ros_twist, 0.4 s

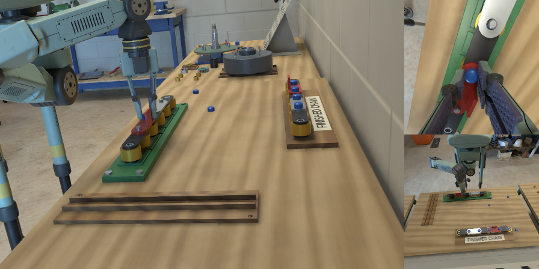R 513 -60 85, 0 0 -100, 90 44 0, 19. Base. Camera 933 -1031 380, -26 90 -33, 96 25 -9

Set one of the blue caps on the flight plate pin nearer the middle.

twist: {linear: {x: 0.000, y: 0.000, z: -0.025}, angular: {x: 0.00, y: 0.00, z: 0.00}}
gripper: {position: 0.000}
cmd_vel: {linear: {x: 0.000, y: 0.000}, angular: {z: 0.000}}
